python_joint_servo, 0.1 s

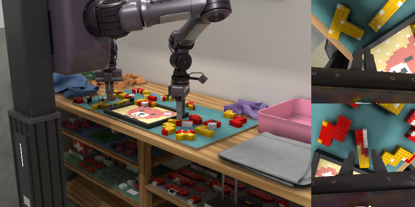R joints 102 44 -126 117 -61 -4 38, 393 -187 56, 0 0 -100, -85 -53 0, 34. L joints 93 49 -114 130 -72 -12 37, 322 171 71, 0 0 -100, 74 -67 0, 4. Torso joints 721. Base. Camera -691 -1253 538, 64 72 -28, 74 -67 -2
right.servo_j([1.785, 0.760, -2.203, 2.039, -1.063, -0.074, 0.657])
right.gripper.move(0.034)
left.servo_j([1.630, 0.857, -1.994, 2.275, -1.250, -0.210, 0.642])
left.gripper.move(0.004)
torso.move(0.721)
base.move(0.000, 0.000, 0.000)

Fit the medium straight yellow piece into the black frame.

left.servo_j([1.644, 0.883, -2.015, 2.277, -1.239, -0.211, 0.283])
left.gripper.move(0.034)
